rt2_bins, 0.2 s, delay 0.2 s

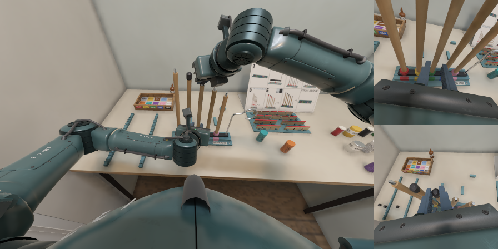R 504 -30 1097, 69 27 -67, 36 -93 0, 17. L 466 -20 916, 87 -18 -45, -19 -98 2, 25. Base. Head 3 46. Camera 110 4 1287, 70 3 -72, 5 -100 0

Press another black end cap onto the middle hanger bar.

0 128 128 124 128 127 128 255 128 128 128 128 128 128 197 128 128 128 128 128
